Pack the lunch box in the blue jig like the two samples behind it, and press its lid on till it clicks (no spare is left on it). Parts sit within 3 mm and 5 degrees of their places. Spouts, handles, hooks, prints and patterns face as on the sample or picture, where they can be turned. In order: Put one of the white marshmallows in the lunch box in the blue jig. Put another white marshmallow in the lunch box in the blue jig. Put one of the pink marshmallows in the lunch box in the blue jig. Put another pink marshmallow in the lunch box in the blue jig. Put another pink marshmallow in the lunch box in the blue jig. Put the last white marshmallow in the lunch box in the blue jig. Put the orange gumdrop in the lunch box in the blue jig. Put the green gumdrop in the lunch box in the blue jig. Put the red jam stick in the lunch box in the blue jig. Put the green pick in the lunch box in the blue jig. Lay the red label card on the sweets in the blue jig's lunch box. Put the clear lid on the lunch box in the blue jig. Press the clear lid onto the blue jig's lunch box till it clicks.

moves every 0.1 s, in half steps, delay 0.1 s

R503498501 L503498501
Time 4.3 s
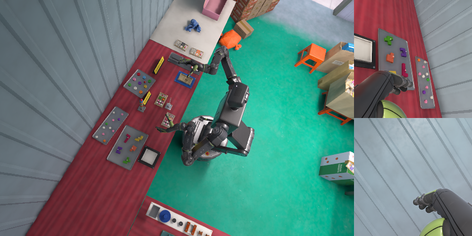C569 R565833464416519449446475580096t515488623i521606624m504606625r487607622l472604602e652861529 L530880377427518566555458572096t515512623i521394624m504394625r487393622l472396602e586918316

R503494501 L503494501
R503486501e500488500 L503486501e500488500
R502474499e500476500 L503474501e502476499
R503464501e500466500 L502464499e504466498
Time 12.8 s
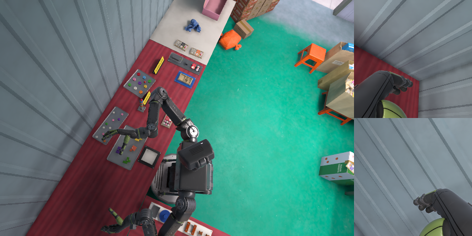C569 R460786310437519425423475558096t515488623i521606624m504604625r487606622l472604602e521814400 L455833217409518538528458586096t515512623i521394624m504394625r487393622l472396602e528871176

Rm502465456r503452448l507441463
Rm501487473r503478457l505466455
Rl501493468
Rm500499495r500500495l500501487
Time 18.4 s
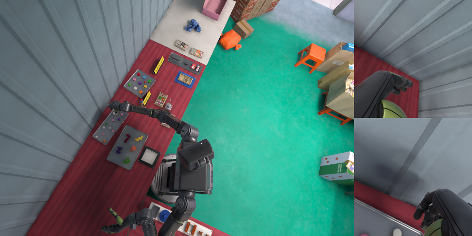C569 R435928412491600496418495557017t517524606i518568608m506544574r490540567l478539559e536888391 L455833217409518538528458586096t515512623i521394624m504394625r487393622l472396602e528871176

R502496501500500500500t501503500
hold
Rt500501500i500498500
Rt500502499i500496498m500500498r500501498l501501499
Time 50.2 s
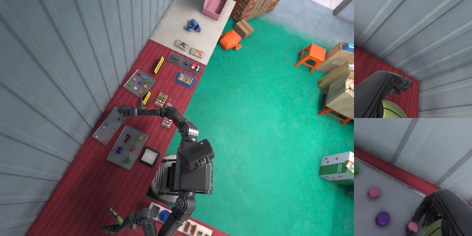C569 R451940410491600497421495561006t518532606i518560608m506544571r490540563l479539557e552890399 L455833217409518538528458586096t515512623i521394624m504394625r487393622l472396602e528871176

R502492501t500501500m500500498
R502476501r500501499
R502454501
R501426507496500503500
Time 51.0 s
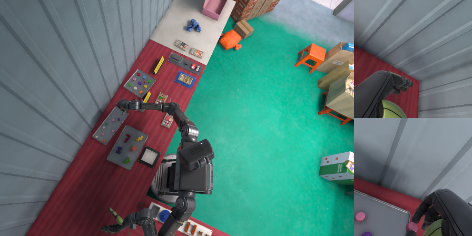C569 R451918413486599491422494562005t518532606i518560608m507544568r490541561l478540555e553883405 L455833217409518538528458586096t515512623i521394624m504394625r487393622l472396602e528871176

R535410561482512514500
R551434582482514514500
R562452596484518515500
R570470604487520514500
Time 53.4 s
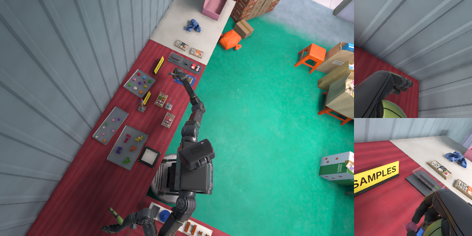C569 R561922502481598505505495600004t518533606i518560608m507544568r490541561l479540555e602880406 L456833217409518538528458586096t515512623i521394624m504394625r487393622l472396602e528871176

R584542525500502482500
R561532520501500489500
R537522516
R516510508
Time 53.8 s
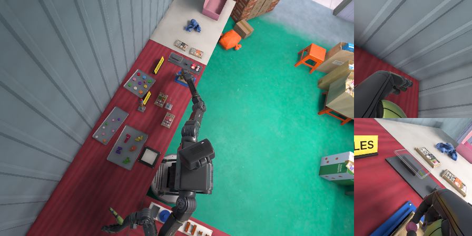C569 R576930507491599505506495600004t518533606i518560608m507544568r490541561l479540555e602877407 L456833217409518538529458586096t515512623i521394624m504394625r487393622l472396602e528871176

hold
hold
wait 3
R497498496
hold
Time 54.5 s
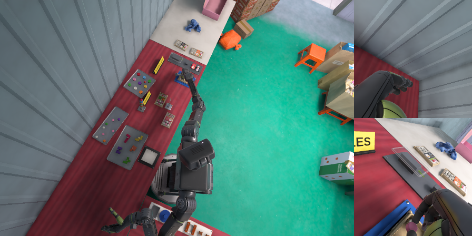C569 R579932508491599506506495600004t518533606i518560608m507544568r490541561l479540555e602877408 L456833217409518538528458586096t515512623i521394624m504394625r487393622l472396602e528871176

hold
hold
R499504497
R499510497
R501510498
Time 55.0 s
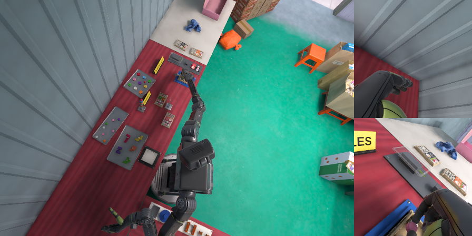C569 R578932508491599506506495600004t518533606i518560608m507544568r490541561l479540555e601877407 L456833217409518538528458586096t515512623i521394624m504394625r487393622l472396602e528871176

R501506498t501501499i500498499
R501502498t500501500i500499500
Rt500499500i500501500
Rt500496500i500503500
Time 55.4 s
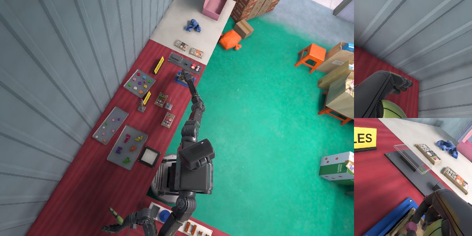C569 R578935508491599506506495600004t518533606i518560608m507544568r490541561l479540555e601878407 L456833217409518538528458586096t515512623i521394624m504394625r487393622l472396602e528871176

Rt500497500
hold
Rt499498500i499504500m500500502r500500502l500500502
R498490499m500500504
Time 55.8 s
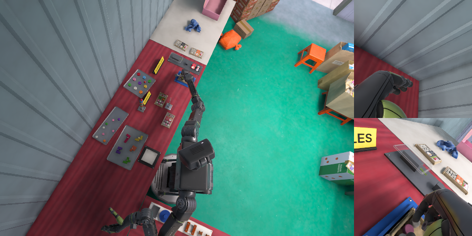C569 R578935508491599506506495600009t518529606i518563608m506544568r490541561l479540555e601878407 L456833217409518538528458586096t515512623i521394624m504394625r487393622l472396602e528871176

R499484497m500500505l500500503
R501486498r499500502
Rl500500502
Rm500500501r500500502
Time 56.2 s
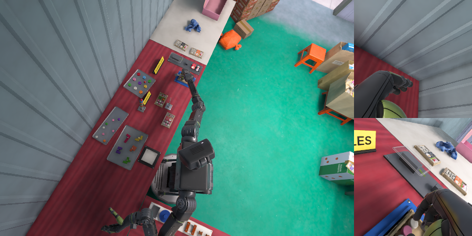C569 R578933508491599506506495600012t517528606i517566608m507544573r490541564l479540558e601878407 L456833217409518538528458586096t515512623i521394624m504394625r487393622l472396602e528871176

Rl500499501
R497496496r500499501
R486484491r500499501
R470472483e513498495
R445462471500500504500
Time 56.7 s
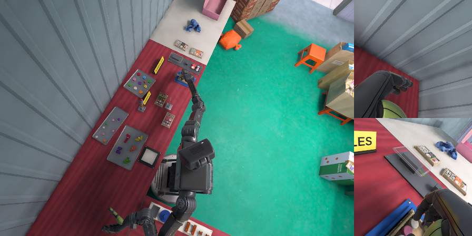C569 R577932507491599506506495600012t517528606i517566608m507544574r490540565l478539559e602878407 L456833217409518538528458586096t515512623i521394624m504394625r487393622l472396602e528871176

R424458459501498512500
R406452451501494521500
R397450446499488524500
R391448445499480526500
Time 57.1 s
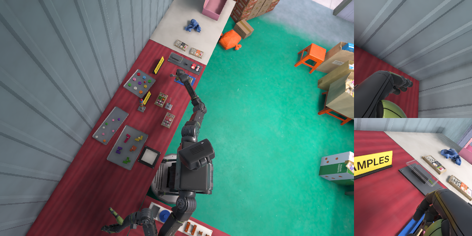C569 R565925501486599507505494600012t517528606i517566608m507544574r490540566l478539559e604881404 L456833217409518538528458586096t515512623i521394624m504394625r487393622l472396602e528871176

R391450445499474526500
R392452444498472523500e488504501
R390452443496470522500e485500508
R392452444495468520500e478496514
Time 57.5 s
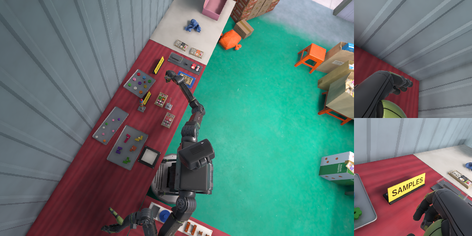C569 R540914489467594502491494599012t517528606i517566608m507544574r490540566l478539559e602884402 L456833217409518538528458586096t515512623i521394624m504394625r487393622l472396602e528871176

R390454443497466516500
R391456441498464514500
R393464437497464512500
R395474432497462507500
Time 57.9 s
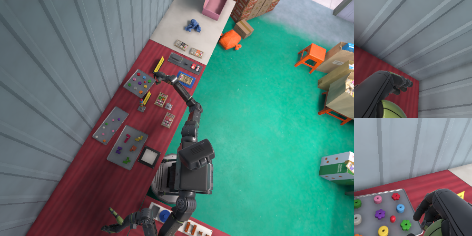C569 R516905477456589490468495595012t517528606i517566608m507544574r490540566l478539559e596882406 L456833217409518538528458586096t515512623i521394624m504394625r487393622l472396602e528871176

R398486422497462505500
R401494415499462502500
R403496411501464498500
R406496410504464497500
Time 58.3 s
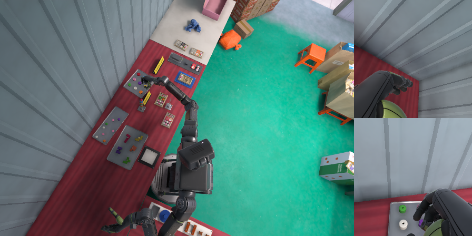C569 R491901458458587474441495580012t517528606i517566608m507544574r490540566l478539559e587880410 L455833217409518538528458586096t515512623i521394624m504394625r487393622l472396602e528871176

R406498408507464495500
R406500408510466494500
R408502409512468493500
R411514408513470491500
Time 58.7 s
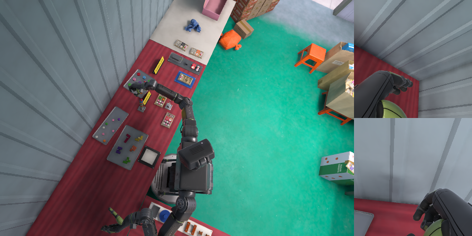C569 R470901438469590468421495562012t517528606i517566608m507544574r490540566l478539559e574876414 L455833217409518538528458586096t515512623i521394624m504394625r487393622l472396602e528871176

R411524408516472490500
R415538408520476492500
R423550412522478491500
R432568414524484492500
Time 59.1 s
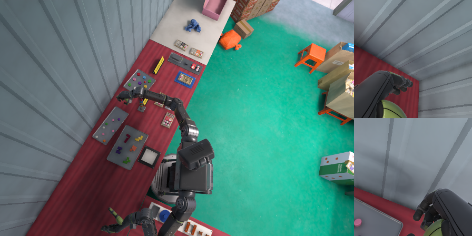C569 R453906422481594472411495545012t517528606i517566608m507544574r490540566l478539559e555877410 L455833217409518538528458586096t515512623i521394624m504394625r487393622l472396602e527871176

R441578423524490492500
R456582435521496492500
R467572449518500495500
R478556463510500498500
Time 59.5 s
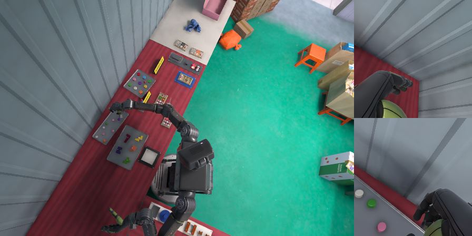C569 R438924404491599489406496534012t517528606i517566608m507544574r490540566l478539559e541884399 L455833217409518538528458586096t515512623i521394624m504394625r487393622l472396602e528871176

R485538475
R494518488
hold
R504498502
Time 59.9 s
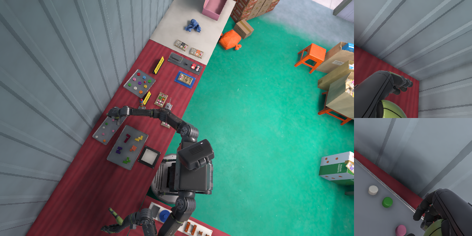C569 R435933398493599493406495534012t517528606i517566608m507544574r490540566l478539559e537887394 L455833217409518538528458586096t515512623i521394624m504394625r487393622l472396602e528871176

hold
hold
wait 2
R504498502
hold
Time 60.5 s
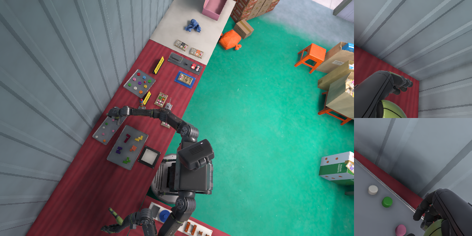C569 R435933398492599493406495534012t517528606i517566608m507544574r490540566l478539559e538887394 L455833217409518538528458586096t515512623i521394624m504394625r487393622l472396602e528871176

hold
hold
R499508493502500501500
R495520487
R495528487
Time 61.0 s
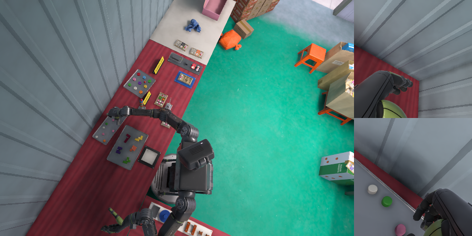C569 R435933398492599493406495534012t517528606i517566608m507544574r490540566l478539559e538887393 L455833217409518538528458586096t515512623i521394624m504394625r487393622l472396602e528871176

R497524492t501505501i501495500
R502514496
Ri501495500
Rt500502500i501494500
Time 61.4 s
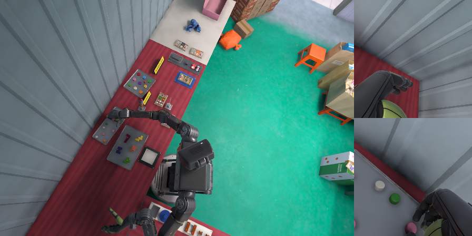C569 R434939396492600494406495534007t518531607i518563608m507544574r490540566l478539559e537889391 L455833217409518538528458586096t515512623i521394624m504394625r487393622l472396602e528871176

Rt500498499i500498499
Rt500499498i500498498m500500498r500500498l501500498
Rt500503498i500497498m500500497r500500497
Rt500503499m500500497l501500497
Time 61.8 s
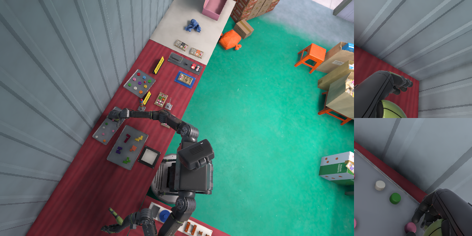C569 R434939396492600494406495534007t518530606i518560608m507544574r490540565l479539559e537889391 L455833217409518538528458586096t515512623i521394624m504394625r487393622l472396602e528871176

Rm500500497r500500497
R502498501m500500497r500501498l500501498
R502494501
R503478504r500501499
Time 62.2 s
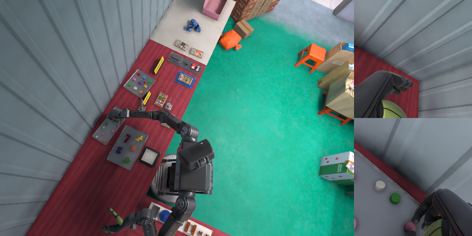C569 R434939396492600494406495534005t518532606i518560607m507544570r490540562l479539556e537889391 L455833217409518538528458586096t515512623i521394624m504394625r487393622l472396602e528871176

R509458509i501497499
R523434526495500502500
R538418545489500504500
R551408560484504506500i500497499
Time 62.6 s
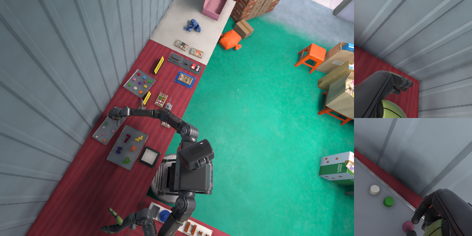C569 R436931398492599493406495534004t518533606i519559608m507544568r490541561l479540555e539887395 L455833217409518538528458586096t515512623i521394624m504394625r487393622l472396602e528871176

R559406566479508508500
R561404571476514508500
R564406575478518509500
R568412575480522510500
